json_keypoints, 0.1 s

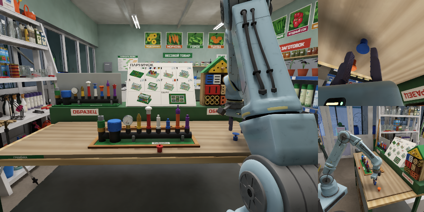R 287 -391 65, 0 0 -100, 100 5 0, 36. Base. Camera 42 324 288, 67 -72 -18, -73 -69 0
{"arm": {"points": [286.7, -390.6, 185.4, 259.0, -392.0, 65.3, 315.2, -389.1, 65.5]}, "base": [0.0, 0.0, 0.000]}

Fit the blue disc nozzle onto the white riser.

{"arm": {"points": [286.5, -390.0, 176.9, 258.8, -391.5, 56.8, 315.0, -388.6, 57.0]}, "base": [-0.1, 0.0, 0.000]}
